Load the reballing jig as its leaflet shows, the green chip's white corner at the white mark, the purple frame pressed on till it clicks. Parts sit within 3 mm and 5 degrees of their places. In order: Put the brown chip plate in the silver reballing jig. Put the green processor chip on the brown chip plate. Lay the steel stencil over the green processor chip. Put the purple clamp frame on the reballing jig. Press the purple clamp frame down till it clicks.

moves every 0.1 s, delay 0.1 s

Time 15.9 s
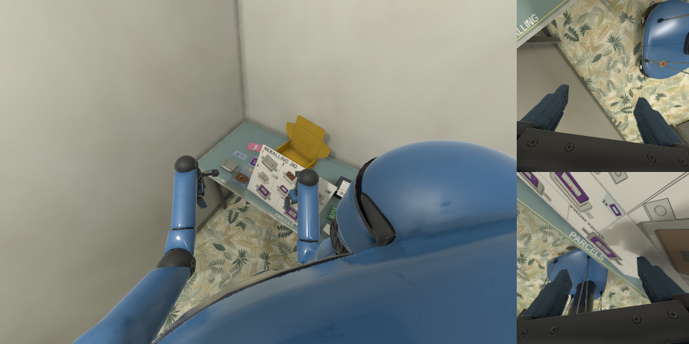C554 R549694341499600501597500526094e544657263 L439682346500600500523500403094e445641268

hold
R497499499501499501500 L498501496501499499500
R493497497502496502500 L495503490501498497500
R486495494503493504500 L491505481502497495500
R479493492505490506500 L487508472504495493500
R475492490506487507500 L484510465505493490500
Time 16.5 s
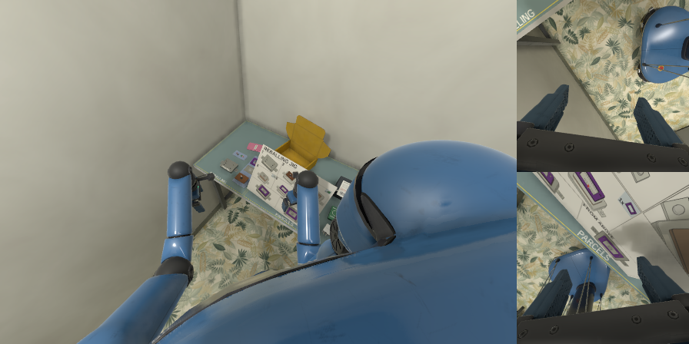C554 R544692339495600505594504534094e544657260 L436683340506600503527501404094e444644263

R472491489506486508500 L481511461505493489500
R471490489507486509500 L480512460505493489500
R471491489507486509500 L481512460505492489500
R471491489507485508500 L481512460505492489500
R471491489507485508500 L481512460505493489500
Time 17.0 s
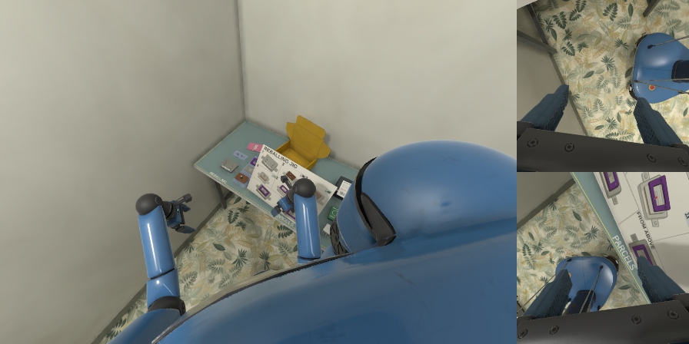C554 R529687333477596514580511558094e545656251 L426690319525596516541504409094e441653240

R471490488506485509500 L481511460505493489500
R471490488506486509500 L480511460505492489500
R471490488507486509500 L480512460505492489500
R471490488507485509500 L480511461505493489500
R471490488507485509500 L481510463505493489500
